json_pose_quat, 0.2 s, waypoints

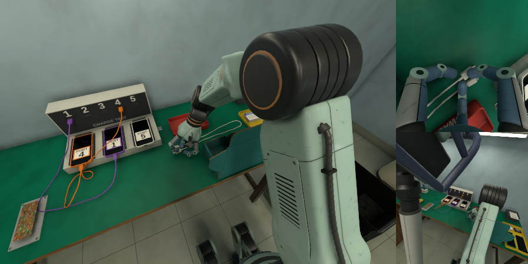R 452 95 5, -4 42 -91, 82 54 21, 21, tips 0 -19 132, 16 10 132, -15 10 131. Base. Camera 65 179 558, 62 -26 -74, -39 -92 0
{"arm": {"position": [0.452, 0.095, 0.005], "rotation": [0.118, -0.445, -0.869, -0.182], "gripper": 0.021, "thumb": [0.000, -0.019, 0.132], "index": [0.016, 0.010, 0.132], "middle": [-0.015, 0.010, 0.131]}, "base": [0.000, 0.000, 0.000]}

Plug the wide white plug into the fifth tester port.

{"arm": {"position": [0.452, 0.096, 0.003], "rotation": [0.119, -0.445, -0.869, -0.182], "gripper": 0.014, "thumb": [0.000, -0.015, 0.132], "index": [0.012, 0.008, 0.132], "middle": [-0.013, 0.008, 0.132]}}
